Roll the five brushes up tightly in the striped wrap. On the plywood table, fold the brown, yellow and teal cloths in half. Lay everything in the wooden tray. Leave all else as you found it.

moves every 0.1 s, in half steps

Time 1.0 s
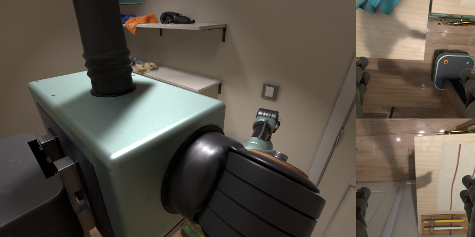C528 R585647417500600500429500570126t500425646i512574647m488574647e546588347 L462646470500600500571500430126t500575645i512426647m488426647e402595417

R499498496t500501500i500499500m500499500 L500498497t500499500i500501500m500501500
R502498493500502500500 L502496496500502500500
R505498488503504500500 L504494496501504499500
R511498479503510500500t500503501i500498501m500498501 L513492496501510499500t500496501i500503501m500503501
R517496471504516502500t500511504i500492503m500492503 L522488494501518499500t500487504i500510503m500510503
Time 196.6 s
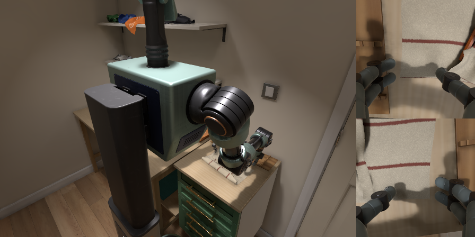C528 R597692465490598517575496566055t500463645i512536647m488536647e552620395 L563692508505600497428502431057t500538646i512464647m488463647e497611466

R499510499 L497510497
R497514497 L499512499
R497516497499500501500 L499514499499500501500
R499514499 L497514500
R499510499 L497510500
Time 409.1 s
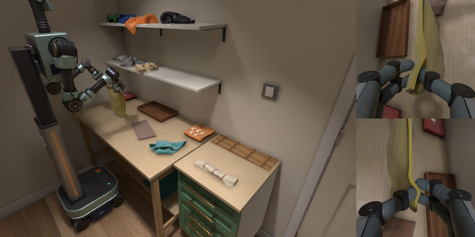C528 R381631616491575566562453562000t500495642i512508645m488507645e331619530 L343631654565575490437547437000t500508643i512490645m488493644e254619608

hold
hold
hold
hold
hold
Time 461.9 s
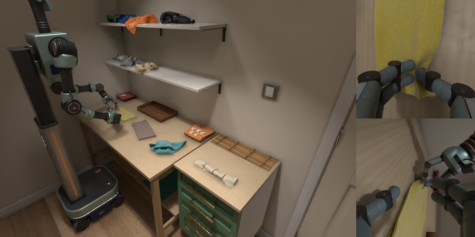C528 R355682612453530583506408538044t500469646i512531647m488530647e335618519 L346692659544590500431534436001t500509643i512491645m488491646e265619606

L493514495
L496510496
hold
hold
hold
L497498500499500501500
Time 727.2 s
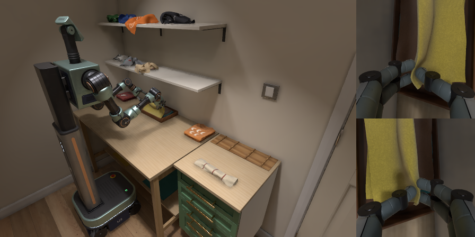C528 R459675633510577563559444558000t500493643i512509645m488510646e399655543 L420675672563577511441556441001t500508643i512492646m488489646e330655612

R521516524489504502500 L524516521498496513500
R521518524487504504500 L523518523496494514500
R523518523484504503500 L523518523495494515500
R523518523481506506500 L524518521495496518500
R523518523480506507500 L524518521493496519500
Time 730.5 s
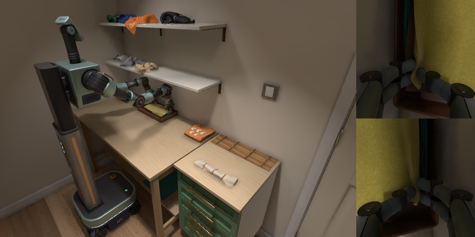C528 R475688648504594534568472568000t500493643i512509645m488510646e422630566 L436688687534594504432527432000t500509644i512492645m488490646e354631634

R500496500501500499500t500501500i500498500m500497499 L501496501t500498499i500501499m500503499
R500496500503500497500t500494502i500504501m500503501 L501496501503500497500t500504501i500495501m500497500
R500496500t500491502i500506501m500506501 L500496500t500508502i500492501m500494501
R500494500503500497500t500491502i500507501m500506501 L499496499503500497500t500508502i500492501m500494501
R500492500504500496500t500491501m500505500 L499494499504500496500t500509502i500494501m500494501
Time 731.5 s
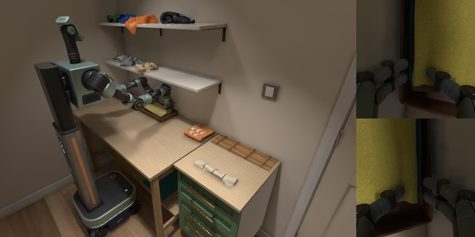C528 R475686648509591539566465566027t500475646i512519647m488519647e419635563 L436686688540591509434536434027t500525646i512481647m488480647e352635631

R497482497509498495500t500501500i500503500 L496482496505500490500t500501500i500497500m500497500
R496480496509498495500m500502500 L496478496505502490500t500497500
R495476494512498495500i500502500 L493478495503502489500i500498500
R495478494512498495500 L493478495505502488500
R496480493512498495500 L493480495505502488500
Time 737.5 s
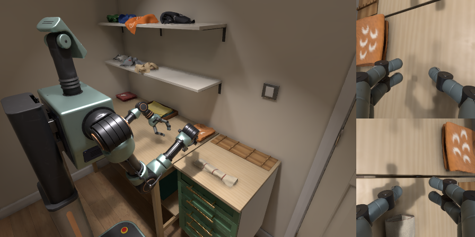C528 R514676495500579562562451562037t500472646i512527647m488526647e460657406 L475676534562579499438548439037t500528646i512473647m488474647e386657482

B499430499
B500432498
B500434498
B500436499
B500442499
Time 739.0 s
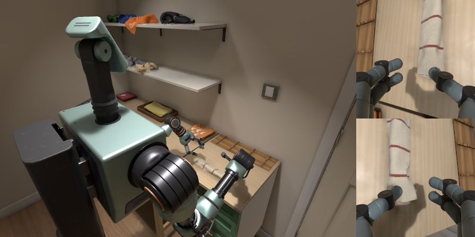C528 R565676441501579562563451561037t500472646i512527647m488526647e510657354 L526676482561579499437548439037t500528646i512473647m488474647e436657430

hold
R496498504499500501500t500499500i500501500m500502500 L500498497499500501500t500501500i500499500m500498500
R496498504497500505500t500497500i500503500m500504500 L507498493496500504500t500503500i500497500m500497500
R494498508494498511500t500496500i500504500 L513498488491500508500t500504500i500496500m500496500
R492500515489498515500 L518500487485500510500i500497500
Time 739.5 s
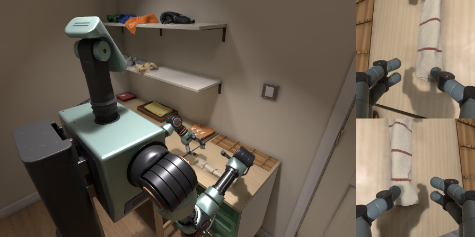C528 R564676443496581559565457563043t500469646i512530647m488530647e511656357 L528676480558581495435543437043t500531646i512471647m488471647e439656431

R488502519488498516500t500496500i500504500m500504500 L519502486482500513500t500504499i500496499m500496499
R486504520488498516500 L521504484482500513500
R488506519488498516500t500495500i500505500m500505500 L521506484484500512500t500505500i500495500m500495500
R488508516489498518500t500497500i500503500 L518508484485500513500m500496500
R488514516489498518500t500495500i500505500m500505500 L518512484485500513500t500505500i500494500m500494500
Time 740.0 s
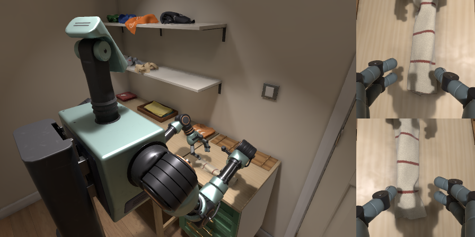C528 R560678449481585549569476568053t500464646i512534647m488535647e516651365 L533678476548586482431524431054t500536646i512465647m488465647e448651434

R489518518486498518500t500497500 L521518484484500512500i500496500m500496500
R491526516488498516500t500495500i500505500m500505500 L519526486484500512500t500505500i500495500m500495500
R492532515489500515500 L515532490485500510500
R494538508492500509500 L507536493490500509500
R497538500496500504500 L502538496
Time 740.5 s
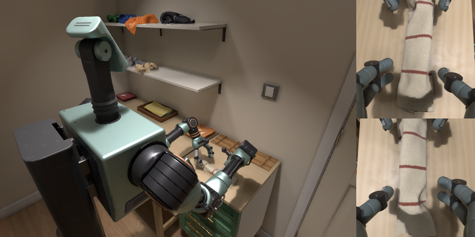C528 R558688453470586540570492571063t500459646i512539647m488540647e522646371 L537687473539587470429508430064t500541646i512460647m488460647e454647438

R499540499 L499540499499500501500
R499538499499500501500 L499540499499500501500
R499530499 L499530499
R500518497 L499518499
hold
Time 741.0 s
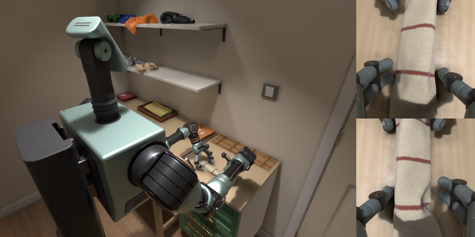C528 R558696452469587539570493571063t500459646i512540647m488540647e523646370 L537696473538587470429507430064t500541646i512460647m488460647e454647439

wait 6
Lt500499500
Rt500501500m500500499
Rt500504499i500497499m500497499 Lt500496500i500503500m500503500
R499498499501500499500t500503500i500497500
Rm500498500
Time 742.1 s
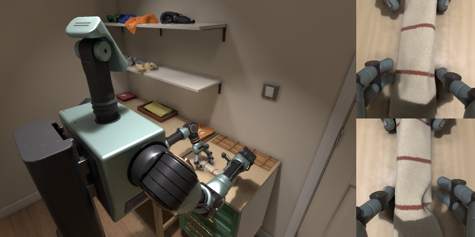C528 R558696452469587539570493571059t500462645i512538646m488538646e522646370 L537696473538587470429507430060t500539646i512462647m488462647e454647439

R497498500501500499500t500505500i500496500m500496500 L499498499501500499500t500495499i500504499m500504499
Rt500501500i500499500m500500501 Lt500499500i500501500m500501500
R497498497501500499500t500504499i500497499m500497500 L499498499501500499500t500495500i500504500m500503500
Rt500503500i500497500m500497500 L499498499t500497500m500503500
R499498499503500497500t500505500i500495500m500495500 L497498497501500499500t500498500i500502500m500502500
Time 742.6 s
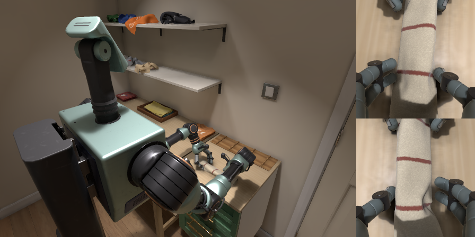C528 R558696452470586540570492571053t500465645i512535646m488536647e522647370 L537696473539587471429508430053t500534645i512465647m488465646e454647438

R499498499i500495500m500495500 Lt500495499i500504500m500505500
R497498497501500499500t500505500i500495500m500495500 L499498499501500499500t500495500i500505500
R499498499501500499500t500504500i500495500m500495500 Lt500496500i500505500m500505500
R499498499503500497500t500501500i500499500m500499500 L499498499501500499500t500496500i500505500m500505500
Rt500505499i500496499m500496499 L499498499503500497500i500505500
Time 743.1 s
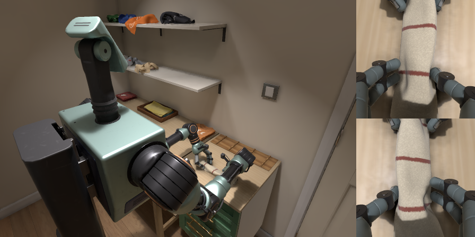C528 R558696452472586542570489570039t500471645i512528646m488529647e521648369 L537696473540587472430509430041t500528645i512471647m488470646e453648438

R497498497503500497500t500506499i500496499m500496499 Lt500496500i500505500m500505500
R497498497503500497500 L497498497502500496500i500504500m500505500
R497498497503500497500i500497500m500496500 Lt500496500i500505500
Rt500503500i500497500 L499498499503500497500t500496500m500505500
R499498499503500497500i500497500m500497500 L499498499i500503500m500505500
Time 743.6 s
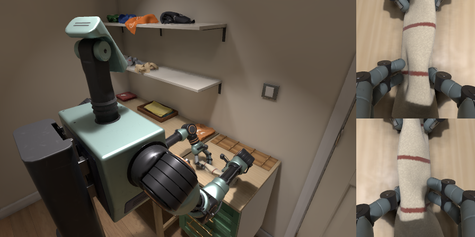C528 R558696452473586544570486570029t500477644i512523646m488524646e519649367 L537695473543587474430513430030t500524645i512478647m488476646e452649436

Rt500503500i500497500m500497500 L499500499501500499500t500499500m500501500
Rt500503500m500496500 Lt500496499i500504499m500504499
Ri500498500 Lt500495499i500505499m500504499
Rt500503499i500497500m500496499 Li500504499
Rt500503499 Lt500496499m500504499
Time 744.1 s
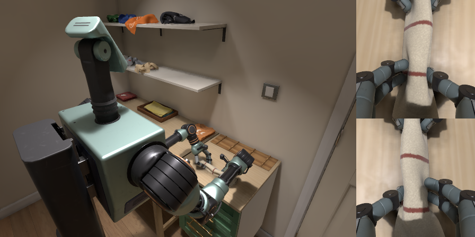C528 R558695452474585545570484570023t500480644i512520646m488522646e519649367 L537695473543586474430514430022t500519644i512483646m488478646e452649436

Rm500496499 Li500502499m500504499
Li500501500
Ri500499500
Li500501500
Ri500499500
Rt500503500
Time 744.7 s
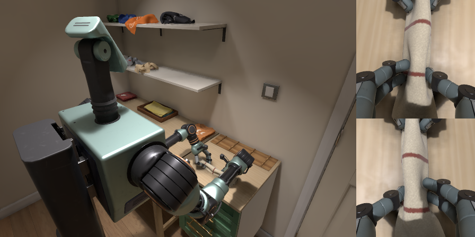C528 R558695452474585545570484570021t500481644i512518646m488521646e519649367 L537695473543586474430514430020t500518644i512484645m488478646e452649436

hold
Ri500499500 Lm500505499
Rm500495499
Rt500503499
Ri500499500
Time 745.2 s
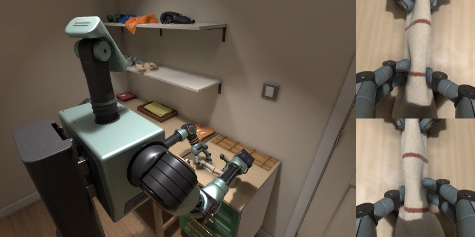C528 R558695452474585545570484570020t500482645i512517646m488521646e519649367 L537695473543586474430514430020t500518644i512485645m488479646e452649436

hold
Ri500499500
hold
hold
R499496499 L499498499
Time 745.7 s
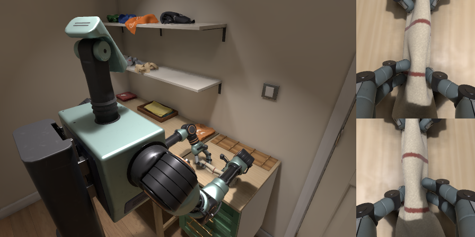C528 R558695452474585545570484570019t500482644i512517646m488521646e519649367 L537695473543586474430514430020t500518644i512485645m488479646e452649436

R499492499 L499492499
R499484499m500495499 L499484499
R497476500i500499500 L497476497t500498500i500501500
R497472500t500502500i500498500m500497500 L499472499t500498500
R499468499 L499470499m500501500
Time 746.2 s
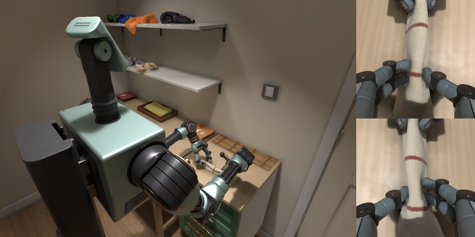C528 R558691452474585545570484570014t500485644i512516646m488516645e518649367 L537691473543586474430514430015t500516644i512485645m488483645e452649436

R499470499t500502500 L499470499t500498500i500502500m500502500
R500472500t500502500i500498500m500498500 L499472499499500499500
R499472499t500502500 L499472499
R497470500503500500500i500498500m500498500 L499470499t500499501i500502501m500502501
R497470500t500501502i500497501m500498501 L499470499i500502501
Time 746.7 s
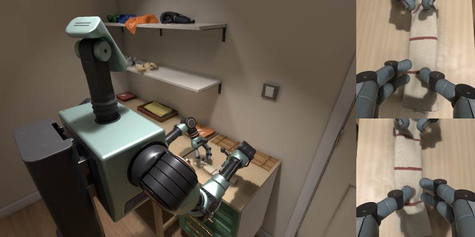C528 R558684452474585545570484570009t500487644i512513646m488514645e519648368 L537685473544586474430514430011t500514644i512487645m488484645e453648436

R499472499t500501502m500498501 L499472499t500498501i500503501m500502501
R499472499t500502501i500497501m500497501 L499472499t500497501i500504501m500504501
Rt500505500i500495500m500496500 L500482500i500504500m500504500
R499494499t500505500i500495500m500496500 Lt500496500i500505500m500505500
Rt500505500i500495500m500495500 Lt500495500i500505500m500505500
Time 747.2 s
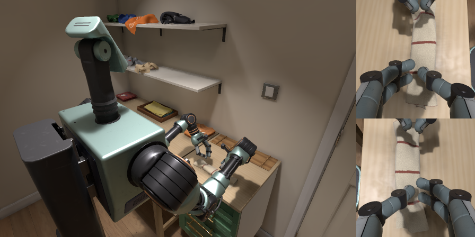C528 R558679452474585546570483570000t500492645i512508647m488510646e519648369 L537679473543586474430514430003t500511645i512492647m488489647e454648437

Ri500496500m500496500 Lt500495500i500504500m500505500
R500498497m500495500 L497498500t500496500m500505500
R502500496499500499500t500499500i500501500m500499500 L496500501501500501500t500498500
R503502495496500498500t500497500i500503500m500502500 L496502501503500503500t500502500i500498500m500499500
R503502495495500497500t500495500i500505500m500505500 L494502502502500506500t500505500i500495500m500495500
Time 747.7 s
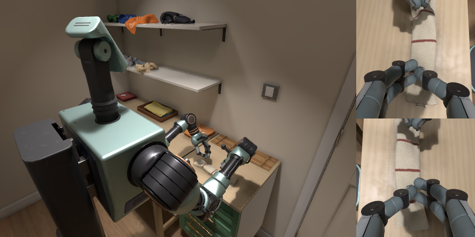C528 R558679451475586545570484570000t500493646i512506647m488506647e519648369 L537679474543587474430514430000t500506646i512495647m488494647e454648437

R505502493495502497500t500491500i500508500m500508500 L494502502502500506500t500509500i500491500m500491500
R505502493495502497500t500494500i500505500m500506500 L494502502502498506500t500505500i500494500m500495500
R506502492493500498500t500493500i500508500m500508500 L491502502502498506500t500508500i500492500m500492500
R505502493493500498500m500505500 L491502502504500504500t500505500m500495500
R506504492495500497500t500494500i500507500m500506500 L494504502504500504500t500507500i500493500m500493500
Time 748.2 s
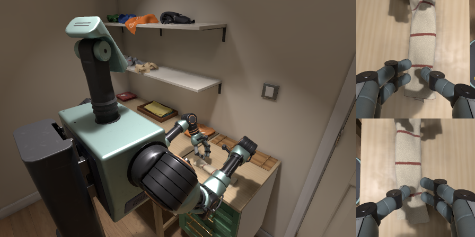C528 R560680450477589540570487570015t500483646i512515647m488516646e520647370 L535681475538590477430512430015t500517646i512485647m488485647e455647437

R505504493495500497500t500495500i500505500m500505500 L494504502502500506500i500495500
R505504493495502497500t500494500i500506500m500506500 L493502504502500506500t500506500i500494500m500494500
R505502493495502497500t500495500i500505500m500506500 L493502504502500506500t500505500i500495500m500495500
R503502492493500498500t500495500i500505500m500506500 L494504502502498506500t500506500i500494500m500494500
R505502493493500498500t500495500i500505500m500505500 L494504502504498504500t500505500i500495500m500495500
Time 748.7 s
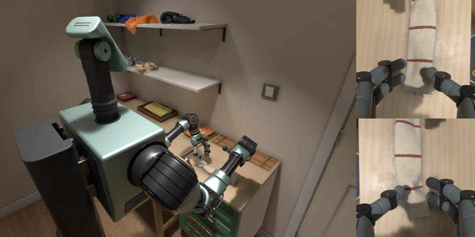C528 R562682448479591535570489571030t500476646i512523647m488524646e521646371 L534682476533592479430509430030t500525646i512477647m488477647e456646437

R506504492495500497500t500495500i500505500m500505500 L493504504504500504500t500505500i500494500m500494500
R506504492495500497500t500494500i500506500m500505500 L493502504502500506500t500505500i500494500m500495500
R506504492495502497500m500505500 L493502504502500506500t500505500i500495500m500495500
R505502493495502497500t500495500i500505500m500505500 L493502501502500506500t500505500i500495500m500495500
R505502493495500497500t500496500i500504500m500504500 L493504501502500506500t500505500i500495500m500495500
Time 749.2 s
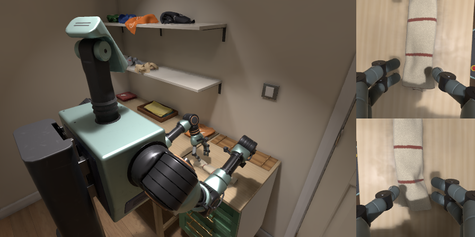C528 R564684446482594530570491570045t500468646i512530647m488531647e521646372 L532683477529594482429508430045t500532646i512469647m488470647e457646437

R505502493495500497500t500494500i500506500m500505500 L494504502504500504500t500505500i500495500m500494500
R505504493493500498500m500505500 L494504502504500504500t500505500i500495500m500495500
R503504492493500498500t500495500i500506500m500506500 L494502502502498506500t500505500i500495500m500494500
R505502490495502497500t500496500m500505500 L493502504502498506500t500505500i500495500m500495500
R505502493495502497500t500494500i500506500m500506500 L494502502502500506500t500505500i500494500m500494500
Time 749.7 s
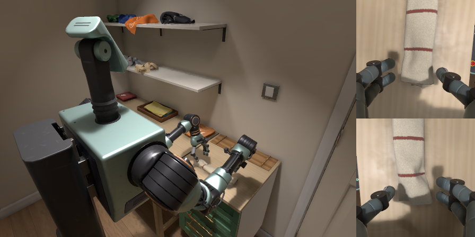C528 R566685444484596525571493571059t500461646i512538647m488538647e522645372 L531685479524596484430506429060t500539646i512462647m488462647e457646437

R505504493495500497500 L494502502502500506500t500505500
R505502493495500497500t500496500i500504500m500504500 L494502502t500504500i500496500m500496500
R503500495496500498500 L496502501501500501500
R500500497 L496500501501500501500
R500500497499500499500
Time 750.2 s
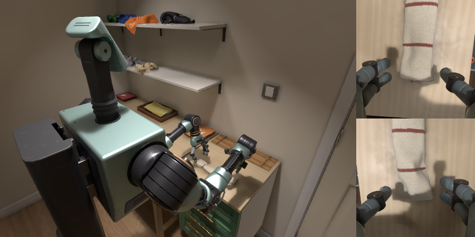C528 R567686443486597521570495571069t500456646i512542647m488542647e522644373 L530686479521597486429505429070t500544646i512457647m488457647e458645437

hold
hold
R497500500 L499502499
R497506500 L499506499
R499514499 L499514499
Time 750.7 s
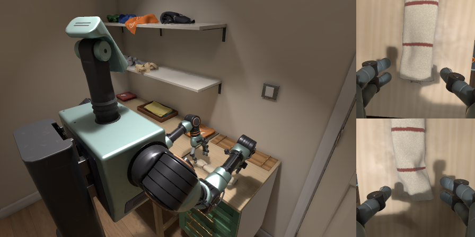C528 R567687443486597520570495571069t500456646i512542647m488543647e522644373 L530687479520597486429505429070t500544646i512457647m488457647e458645437

R499520499 L499522499
R499524499 L499524499
R499524499499500501500 L499524499
R499524499 L499524499499500501500
R499522499 L499524496
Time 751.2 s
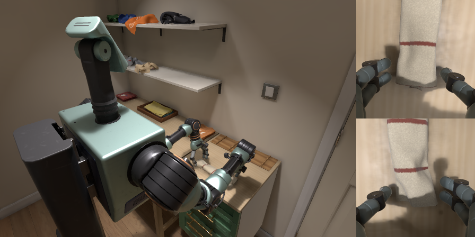C528 R567694443486597519571496571069t500456646i512542647m488543647e522644373 L530694479520597485429504429070t500544646i512457647m488457647e457646437

R499516499 L500516497
R499508499 L499508499
R499502499
hold
hold
R499498499
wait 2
Rt500504500i500497500m500497500 Lt500496500i500503500m500503500
Rt500503500 Lt500497500
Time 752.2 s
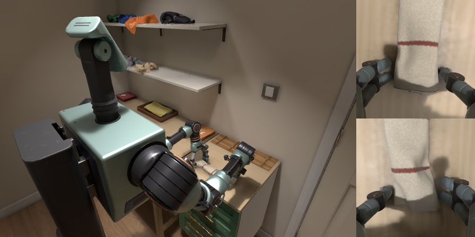C528 R567696443486597519571496571068t500457646i512542647m488542647e522645372 L530696479520597485429504429069t500544646i512458647m488457647e457646437

R499498499501500499500i500498500 Li500502500m500502500
Rt500506499i500495499m500495499 Lt500494499i500505499m500505499
Rt500501500i500499500m500499500 L499498499501500499500t500499500i500501500m500501500
Rt500504500i500497500m500497500 Lt500496500i500503500m500503500
R497498497501500499500t500503500i500497500m500497500 Lt500497500i500503500m500503500
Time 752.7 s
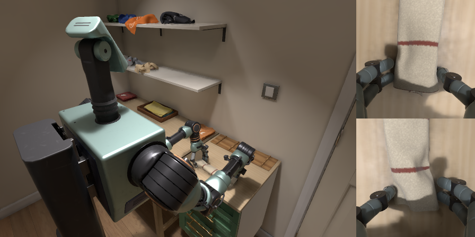C528 R567696443486597520570495571060t500462645i512538647m488538646e522645372 L530696479520597485429504429061t500539645i512461647m488461646e457646437

Rt500503500i500498500m500498500 Lt500497500i500502500m500502500
R499498499501500499500t500506499i500495499m500495500 L497498497501500499500t500494499i500505499m500505499
Rt500505500i500495500m500495500 Lt500491498i500508499m500508499
R497498500501500499500i500495500 Lt500491498
Rt500501500i500499500m500499500 Lt500492499i500507499m500507499
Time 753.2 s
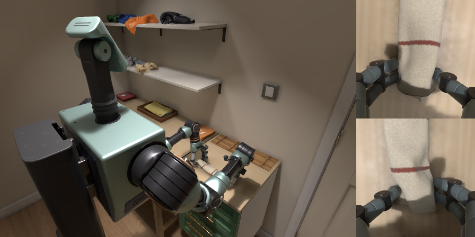C528 R567696443487597521570494571047t500468645i512532646m488533646e521646371 L530696479521597486429505429043t500529644i512469646m488469646e456646436

R499498499501500499500t500505500i500497500m500496500 L499498499501500499500t500494500i500506500m500506500
Rt500504500i500495500m500495500 Lt500495500i500506500m500506500
R497498497501500499500 Lt500495500i500505500m500506500
R497498497503500497500t500503500i500495500m500496500 L500498500501500499500t500495500i500505500m500505500
Rt500500501i500500501m500500501 Lt500495499i500505499m500505499
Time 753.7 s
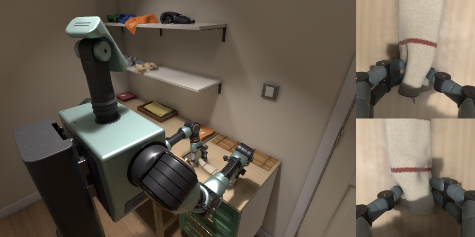C528 R567696443489597523570492571037t500473645i512527646m488528646e520647371 L530696479522597487429506429028t500522644i512477645m488476645e456647436

R499500499501500499500t500504500i500498500m500498500 L499498499501500499500t500495499i500505499m500505499
Rt500507498i500495499m500495499 Lt500495499i500504499m500505499
R499500499501500499500 L499500499501500499500i500503500m500504500
R499500499503500497500t500505499m500495499 L499500499t500497500i500503500m500504500
Rt500501500m500498500 L497500497501500499500t500500501i500501501m500502501
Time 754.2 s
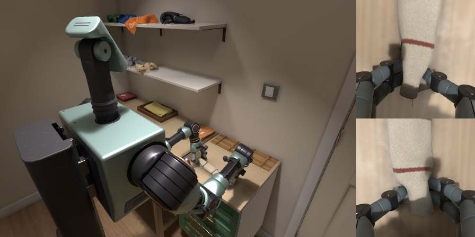C528 R567697443490596524570490571026t500480644i512522646m488523646e519647370 L530696479523597488429508430017t500516643i512482645m488481645e456647435

R499496499503500497500 L497500497503500497500
Rt500501500i500499500m500499500 Lt500500501i500501501
R497498500501500499500 L499500499501500499500t500499500i500502500m500502500
R497498500503500497500i500499500 L499500499501500499500t500498500
Ri500499500m500499500 Li500503500m500503500
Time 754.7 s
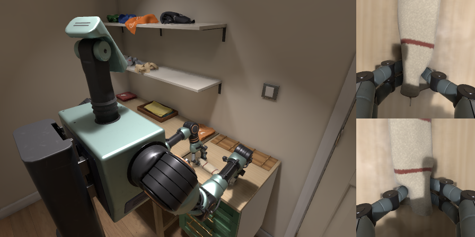C528 R567696443491596526570487570024t500481644i512521646m488522646e518648369 L530696479524597490430510430017t500516644i512482646m488482646e455648434

Lt500498500m500503499
Ri500499500
Lt500498500i500503499m500503499
hold
hold
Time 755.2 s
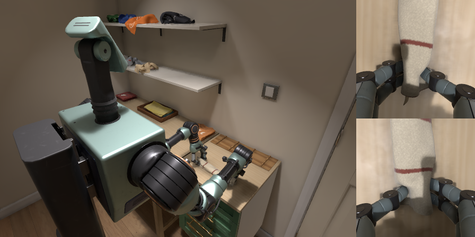C528 R567696443492596527570486570023t500481644i512520646m488521646e518648369 L530696479524596490430511430014t500515644i512484646m488484646e455648434

Rm500499500 Lt500498500
hold
hold
Rt500501500i500499500 Li500503500m500503500
hold
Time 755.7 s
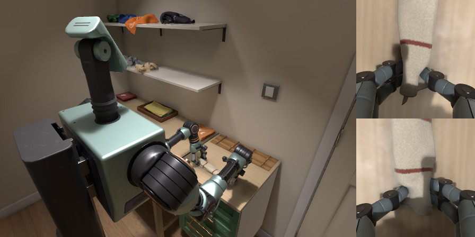C528 R567696443492596527570486570022t500481644i512520646m488520646e518648369 L530696479524596490430511430013t500514644i512484646m488484646e455648434

hold
Lt500497499m500503499
Li500503499
Lm500503499
hold
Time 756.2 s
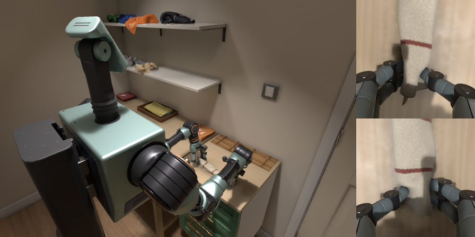C528 R567696443492596527570486570021t500482644i512520646m488520646e518648369 L530696479525596490430511430011t500513644i512485646m488485646e455648434

hold
hold
hold
hold
hold
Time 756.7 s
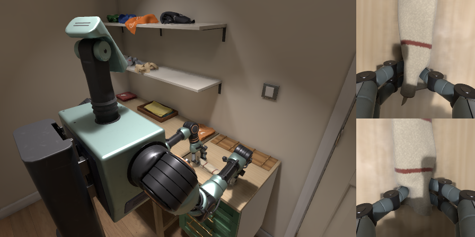C528 R567696443492596527570486570021t500482644i512520646m488520646e518648369 L530696479524596490430511430010t500513644i512486645m488486646e455648434

hold
hold
Lt500499500
Li500502500
Lm500501500
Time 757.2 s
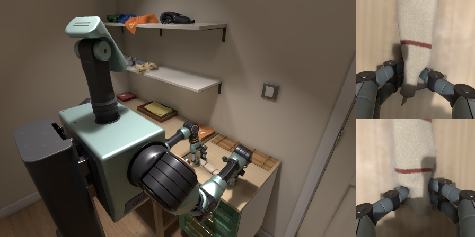C528 R567696443492596527570486570021t500482644i512520646m488520646e518648369 L530696479524596490430511430010t500513644i512486646m488486646e455648434

hold
Lt500500501
Li500501500
Lt500501500m500500501
hold
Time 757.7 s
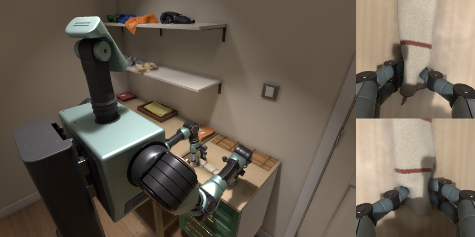C528 R567696443492596527570486570021t500482644i512520646m488520646e518648369 L530696479524596490430511430011t500513645i512485646m488486646e455648434

Lt500501500
hold
L499498499
hold
hold
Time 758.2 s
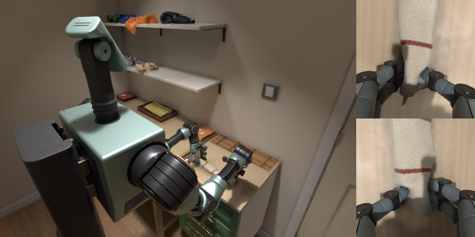C528 R567696443492596527570486570021t500482644i512520646m488520646e518648369 L530696479524597490430510430011t500514645i512486646m488486647e455648434

Rt500501500i500499500m500499500
Rt500503500i500497500m500497500 Lt500496499i500504499m500503499
Rt500504500 Lt500492497i500506498m500506497
Ri500497499m500497499
Rt500504499i500497499m500497499 Lt500497499i500503499m500502499
